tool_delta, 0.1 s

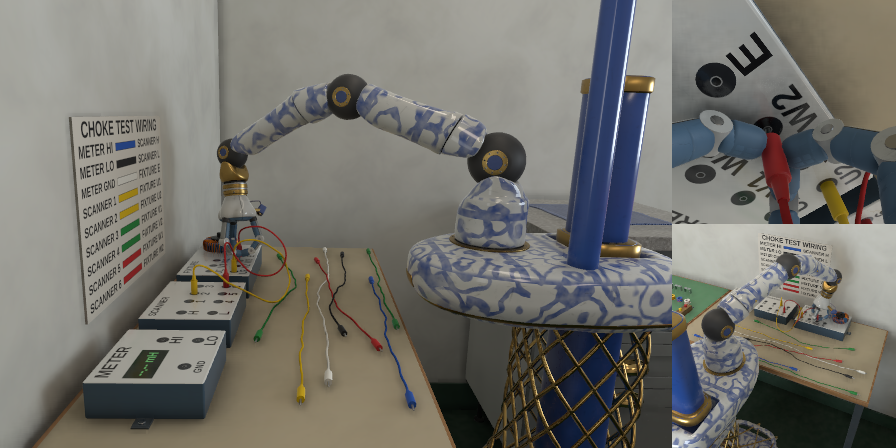R -220 344 1181, 11 97 -24, 45 -26 -86, 6, tips 0 -20 131, 7 3 130, -5 3 130. Base. Camera 1210, 1 21 98, 100 -3 0

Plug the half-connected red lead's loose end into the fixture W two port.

R500498505500500500494t500505497i491494492m506497497 B500500500
